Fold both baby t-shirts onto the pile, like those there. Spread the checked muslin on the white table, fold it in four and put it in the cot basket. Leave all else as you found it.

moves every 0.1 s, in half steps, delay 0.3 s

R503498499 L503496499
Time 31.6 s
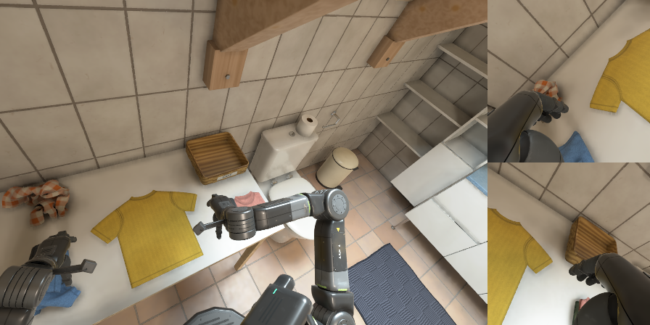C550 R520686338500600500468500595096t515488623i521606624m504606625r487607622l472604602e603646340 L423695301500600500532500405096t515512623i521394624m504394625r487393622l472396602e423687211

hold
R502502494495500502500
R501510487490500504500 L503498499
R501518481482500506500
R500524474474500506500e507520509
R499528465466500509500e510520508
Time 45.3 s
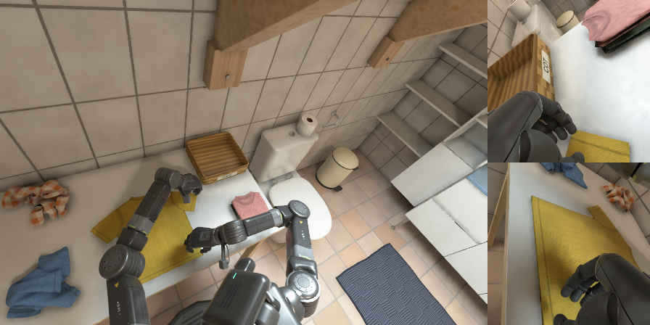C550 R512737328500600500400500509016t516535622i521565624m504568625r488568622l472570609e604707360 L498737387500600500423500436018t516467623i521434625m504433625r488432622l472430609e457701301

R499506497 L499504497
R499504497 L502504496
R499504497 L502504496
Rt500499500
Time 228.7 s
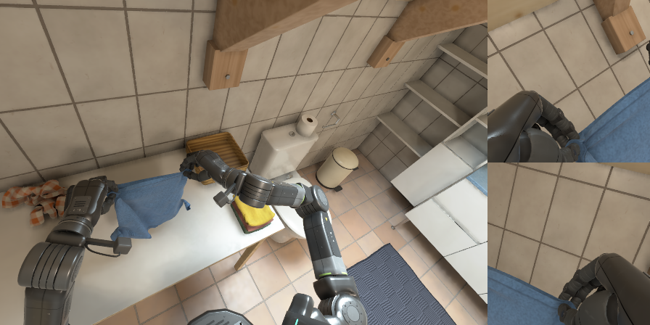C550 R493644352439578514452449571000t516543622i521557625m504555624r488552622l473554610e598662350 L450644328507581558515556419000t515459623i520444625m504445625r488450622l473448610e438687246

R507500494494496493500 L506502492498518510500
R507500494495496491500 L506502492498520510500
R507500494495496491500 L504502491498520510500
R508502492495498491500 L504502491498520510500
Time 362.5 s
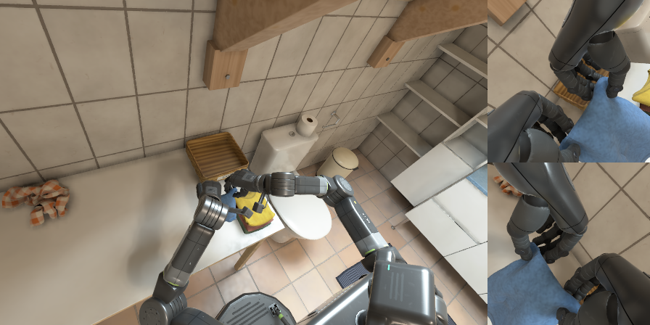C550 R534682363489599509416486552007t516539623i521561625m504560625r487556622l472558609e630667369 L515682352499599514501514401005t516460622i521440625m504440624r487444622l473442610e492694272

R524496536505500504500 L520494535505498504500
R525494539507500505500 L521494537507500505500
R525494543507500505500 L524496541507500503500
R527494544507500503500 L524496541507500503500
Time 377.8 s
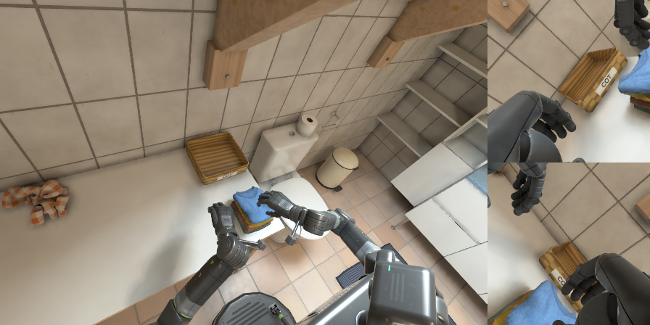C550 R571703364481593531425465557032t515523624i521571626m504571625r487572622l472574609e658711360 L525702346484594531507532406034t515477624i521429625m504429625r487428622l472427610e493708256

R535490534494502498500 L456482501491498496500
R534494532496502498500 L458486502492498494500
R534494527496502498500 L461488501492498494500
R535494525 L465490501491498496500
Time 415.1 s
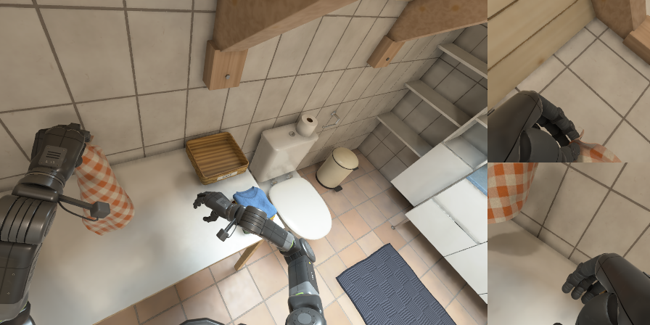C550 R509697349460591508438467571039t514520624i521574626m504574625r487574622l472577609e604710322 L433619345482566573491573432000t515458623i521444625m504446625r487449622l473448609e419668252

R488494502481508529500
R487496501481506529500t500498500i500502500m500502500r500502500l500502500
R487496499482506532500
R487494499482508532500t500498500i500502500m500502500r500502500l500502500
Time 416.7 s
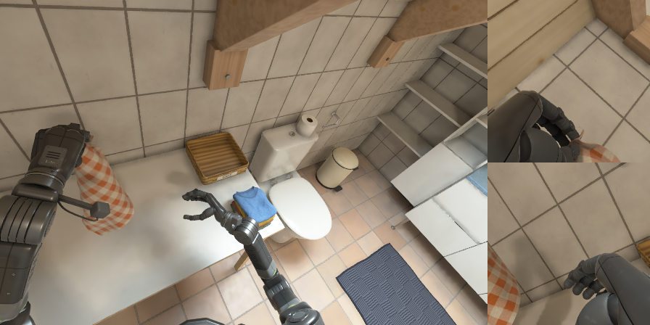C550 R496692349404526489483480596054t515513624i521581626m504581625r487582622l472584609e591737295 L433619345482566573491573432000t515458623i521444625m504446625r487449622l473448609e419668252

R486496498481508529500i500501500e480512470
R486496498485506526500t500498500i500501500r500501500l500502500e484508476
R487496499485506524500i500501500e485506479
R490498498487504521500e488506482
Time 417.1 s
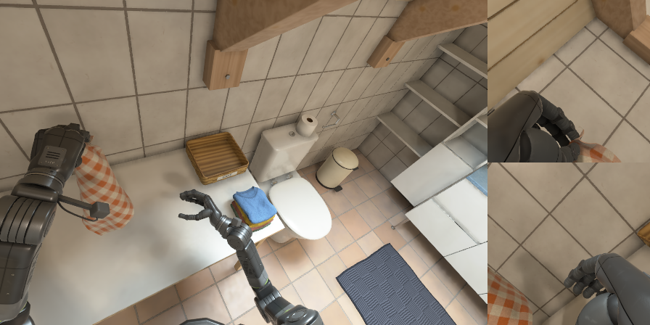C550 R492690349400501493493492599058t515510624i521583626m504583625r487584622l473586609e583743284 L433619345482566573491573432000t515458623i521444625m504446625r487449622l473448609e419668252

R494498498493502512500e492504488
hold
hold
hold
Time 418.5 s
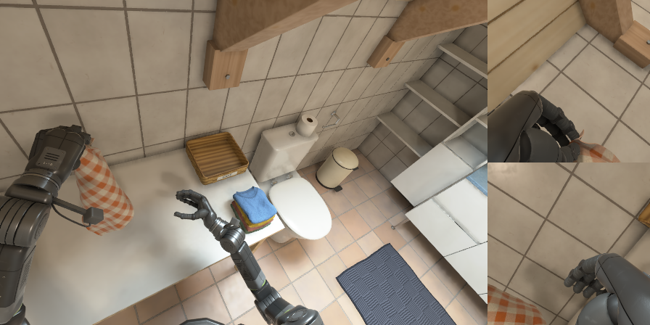C550 R489690350401487493493500600060t515509624i521584626m504584625r487584622l472587609e585742285 L434620344483566573481571432000t515458623i521444625m504446625r487449622l473448609e418668251

R499500502501490498500 L505502489497520518500
R501498503501490498500 L504502486497520518500
R499500502502490496500 L504502486497520518500
R498500504502490496500 L504502486496522520500
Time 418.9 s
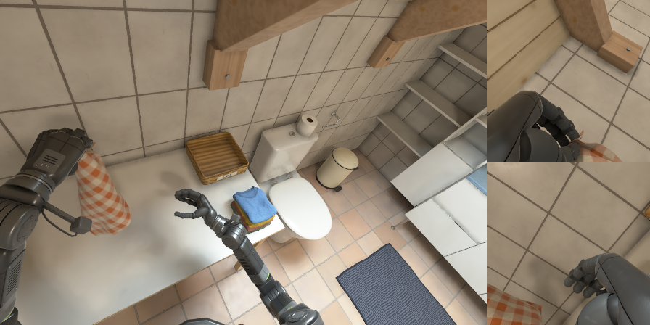C550 R489690350402489487487499599060t515509624i521584626m504584625r487584622l472587609e590740290 L434621342485566574466566434000t515458623i521444625m504446625r487449622l473448609e417667249

R498498504501490498500 L505502487496522520500
R500500504501490498500 L505502487496522520500
R501498503502488496500 L505502487496522520500
R501498503502488496500 L504502486496522520500
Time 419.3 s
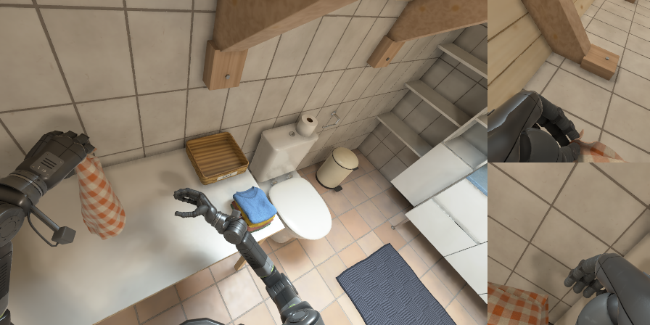C550 R488690351403491480480499598060t515509624i521584626m504584625r487584622l472587609e595736297 L435622340487566574447559439000t515458623i521444625m504446625r487449622l473448609e416666248

R498498504502488496500 L504504484494522519500
R498500504501490498500 L504504484494522519500
R498500504501490498500 L505502487496522520500
R499500502502490496500e518468529 L505502487496522520500
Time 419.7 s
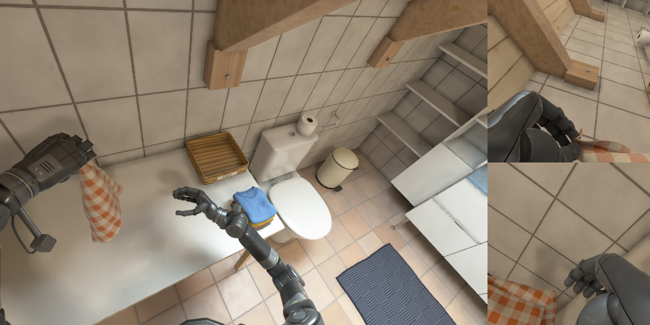C550 R488691352405493471471499596060t515509624i521584626m504584625r487584622l472587609e601728305 L436623337489567574428546448000t515458623i521444625m504446625r487449622l473448609e416663248

R500498504502490496500 L505502487496522520500
R500500504502490496500 L505502487496522520500
R498500504502488496500 L505502487496522520500
R499498502501490498500 L504504486494520519500
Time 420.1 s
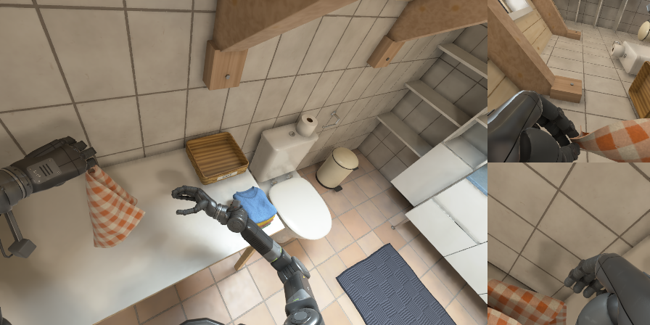C550 R488691352407495465465499593060t515509624i521584626m504584625r487584622l472587609e604724309 L436624335491568573417535457000t515458623i521444625m504446625r487449622l473448609e416661248

R499498502501490498500 L503502488495518517500
R499500502501490498500 L503502488497518516500
R499498502501492498500 L505502489497518516500
R497498501501492498500 L503500488496516516500
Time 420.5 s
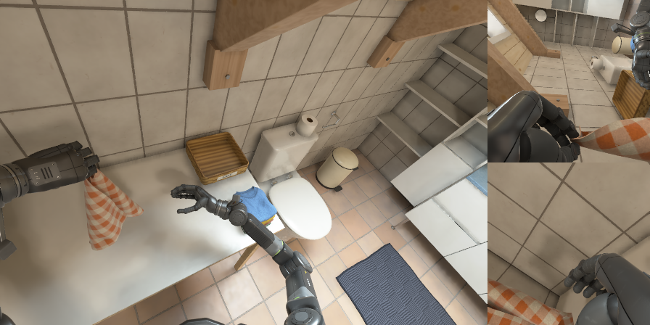C550 R487691353410497457457499591060t515509624i521584626m504584625r487584622l472587609e604721313 L437625333493569572407521470000t515458623i521444625m504446625r487449622l473448609e418657250

R497498501501492498500 L505500489496516514500
R500498500501492498500 L504500491497514512500
R500498500501494498500 L501500492497512512500
R500498500501496498500 L501500492498510510500
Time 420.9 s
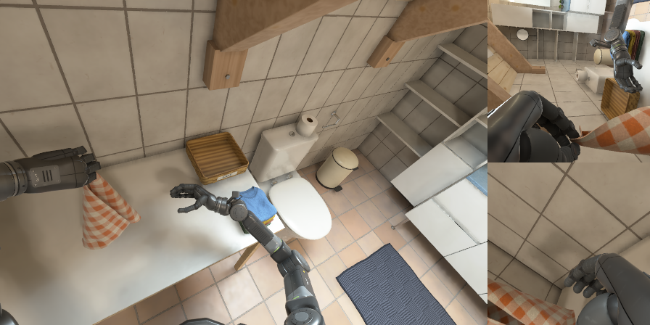C550 R487692354412498452452499588060t515509624i521584626m504584625r487584622l472587609e602721314 L438626331494570571402509482000t515458623i521444625m504446625r487449622l473448609e419654251

hold
L502498496499502502500
L502498496
hold
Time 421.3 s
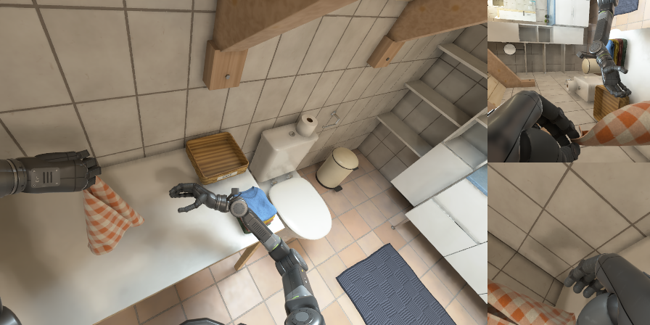C550 R487692354415499448448500585060t515509624i521584626m504584625r487584622l472587609e600721315 L438626329494571571400501491000t515458623i521444625m504446625r487449622l473448609e420651252

hold
hold
hold
hold
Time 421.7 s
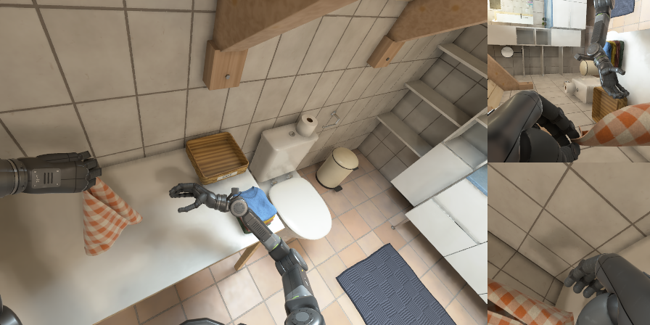C550 R487692354415500448448500585060t515509624i521584626m504584625r487584622l472587609e600721315 L438627329495571570400500492000t515458623i521444625m504446625r487449622l473448609e420651252

hold
hold
hold
hold
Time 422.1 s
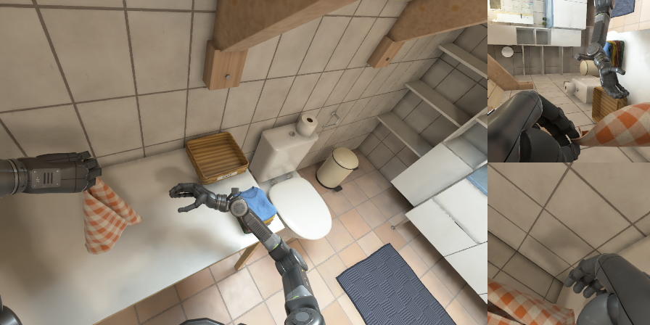C550 R487692354415500448448500585060t515509624i521584626m504584625r487584622l472587609e600721315 L438627329495571570400500492000t515458623i521444625m504446625r487449622l473448609e420651252

hold
hold
hold
hold
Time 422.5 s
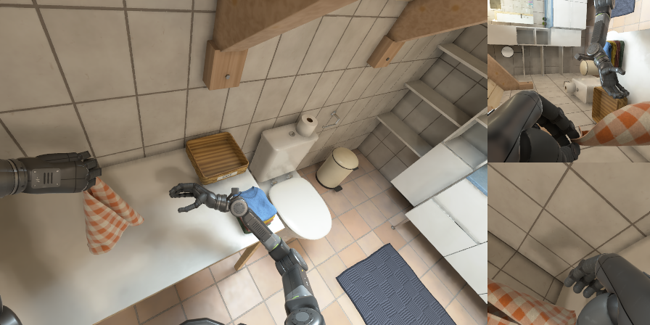C550 R487692354415500448448500585060t515509624i521584626m504584625r487584622l472587609e600721315 L438627329495571570400500492000t515458623i521444625m504446625r487449622l473448609e420651252

hold
hold
hold
hold
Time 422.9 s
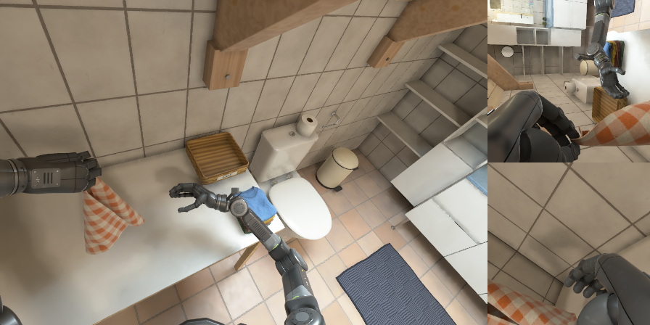C550 R487692354415500448448500585060t515509624i521584626m504584625r487584622l472587609e600721315 L438627329495571570400500492000t515458623i521444625m504446625r487449622l473448609e420651252

hold
hold
hold
hold
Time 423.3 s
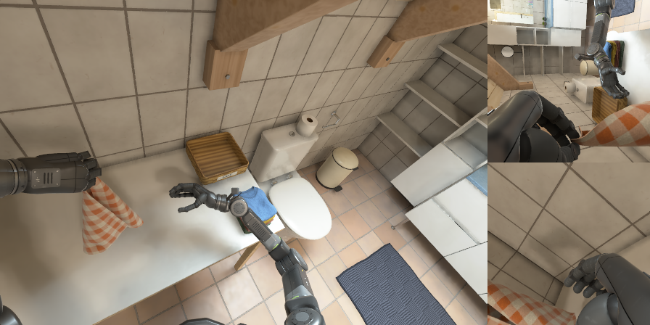C550 R487692354415500448448500585060t515509624i521584626m504584625r487584622l472587609e600721315 L438627329495571570400500492000t515458623i521444625m504446625r487449622l473448609e420651252

hold
hold
hold
hold
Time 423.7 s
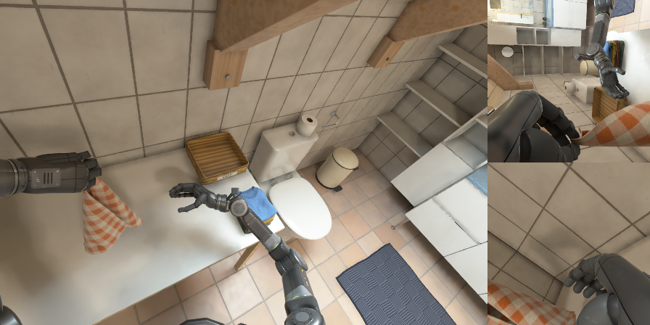C550 R487692354415500448448500585060t515509624i521584626m504584625r487584622l472587609e600721315 L438627329495571570400500492000t515458623i521444625m504446625r487449622l473448609e420651252

hold
hold
hold
hold
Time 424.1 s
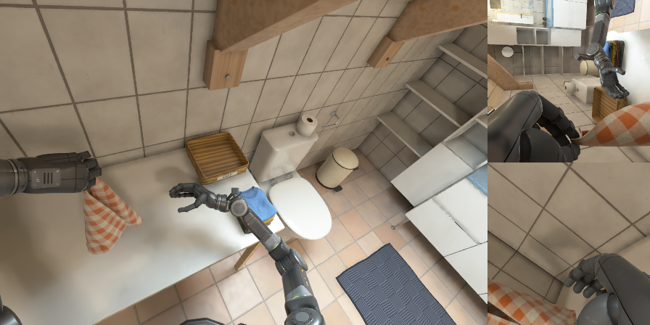C550 R487692354415500448448500585060t515509624i521584626m504584625r487584622l472587609e600721315 L438627329495571570400500492000t515458623i521444625m504446625r487449622l473448609e420651252

hold
hold
hold
hold
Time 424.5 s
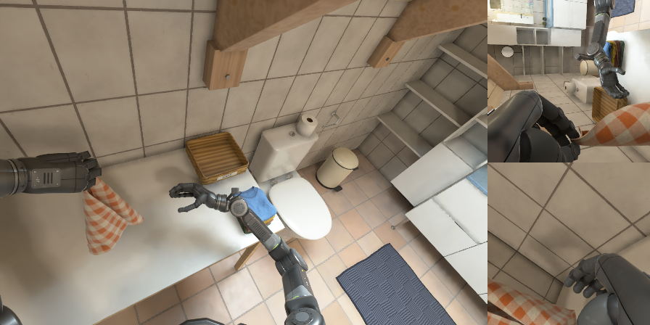C550 R487692354415500448448500585060t515509624i521584626m504584625r487584622l472587609e600721315 L438627329495571570400500492000t515458623i521444625m504446625r487449622l473448609e420651252

hold
hold
hold
hold
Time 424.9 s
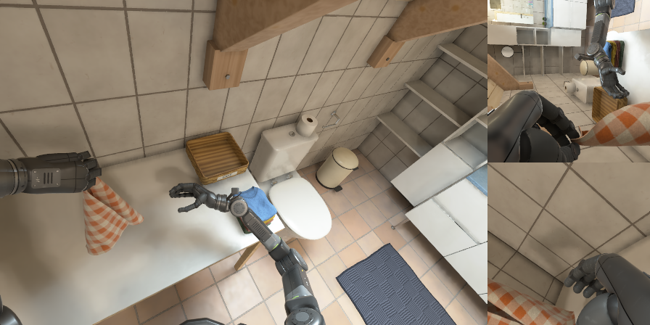C550 R487692354415500448448500585060t515509624i521584626m504584625r487584622l472587609e600721315 L438627329495571570400500492000t515458623i521444625m504446625r487449622l473448609e420651252

hold
hold
hold
R502498496500498500500l500499500 L504496495497502497500
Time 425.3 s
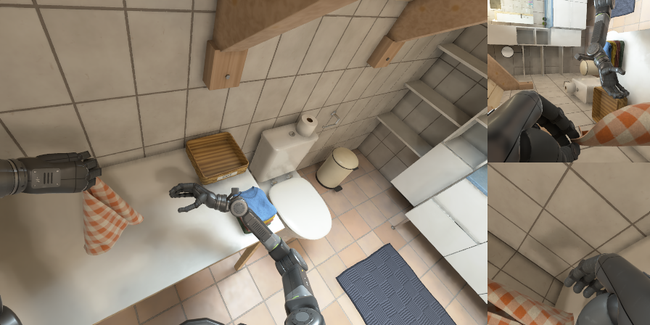C550 R487692354415500448448500585060t515509624i521584626m504584625r487584622l472587609e600721315 L438627329495571570400500492000t515458623i521444625m504446625r487449622l473448609e420651252

R504498495500496500500t500501500 L506496492495504491500
R504498495500496500500 L508496490494506489500
R505498493500496500500 L508498490492506488500
R508496492500494500500 L509498489490506487500
R508496492500494500500t500501500r500499500l500499500 L510496487489506485500
R508498492500494500500i500499500m500499500 L513496486490508483500
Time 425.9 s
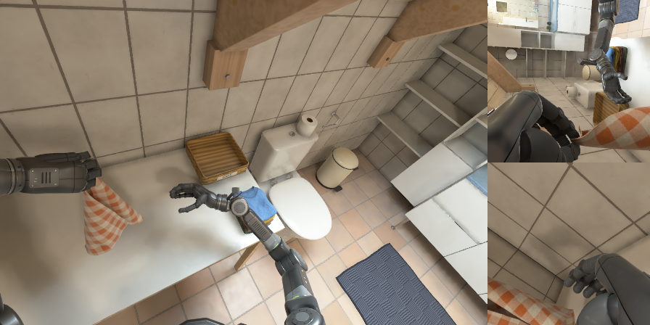C550 R488692354416500446446500584059t515510624i521584626m504584625r487584622l472586609e600721315 L439626328500573568400505494000t515458623i521444625m504446625r487449622l473448609e421651252

R508498492500494500500 L513498486488508482500
R508498492500494500500 L512498488488508482500
R508498492500494500500t500501500r500499500l500499500 L512496488486508481500
R508498490500492500500i500499500m500499500 L513498486486510481500
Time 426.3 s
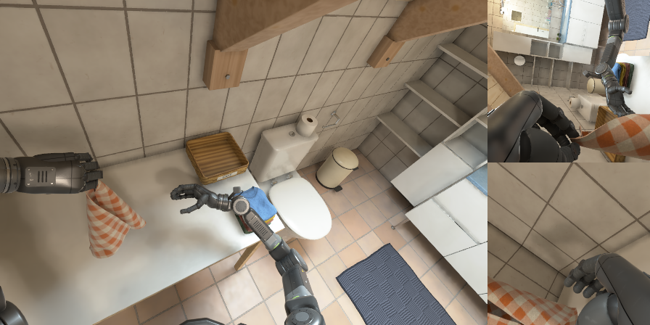C550 R489692352418499443443500582058t515510624i521584626m504584625r487584622l472585609e600721314 L442626326511577563401515499000t515458623i521444625m504446625r487449622l473448609e422651254

R508498490502492501500i499500500m501500500 L513498484487510479500
R508498490502492501500t500505500i500498500m500499500 L515498485487510479500
R508498490500492500500t500501500m500498500r500499500 L514498487487510479500
R508498490500492500500t500504500m500499500 L514498487486510481500
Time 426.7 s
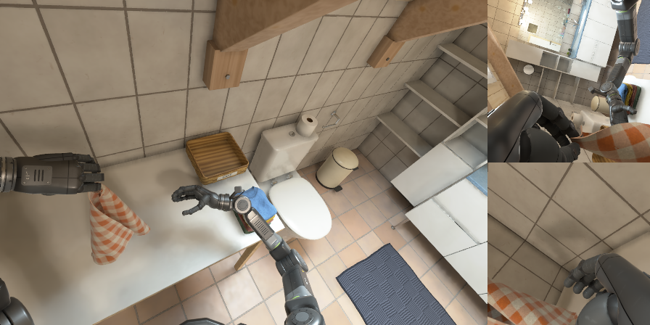C550 R491692351421499438438500579057t515511624i521583626m504583625r487583622l472584610e600721314 L445626323528580553405530503000t515458623i521444625m504446625r487449622l473448609e423652256

R508498490500494500500t500500501r500499500l500499500 L513498486486508481500i500503499
R508498490500492500500t500499500m500499500 L513498484487508479500
R508498490500492500500t500499500m500499500r500499500 L513500486487510479500
R508496492500494500500i500499500 L513500486486510481500
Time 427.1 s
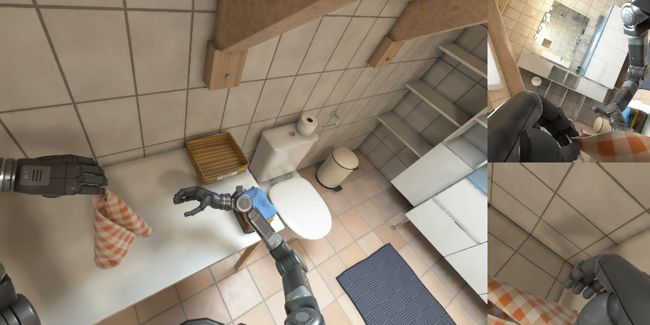C550 R492692349424500434434500576053t515514624i521581626m504581625r487582622l472584609e600721314 L448626320541580544410543506000t515458623i521444625m504446625r487449622l473448609e424653257

R508498492500494500500r500499500l500499500 L512500488488508482500
R508498490501494498500m500499500 L512500488490508483500e498518499
R506498492500494500500t500501500r500499500 L512498488489508485500
R506496492500494500500i500499500 L510498487491506485500
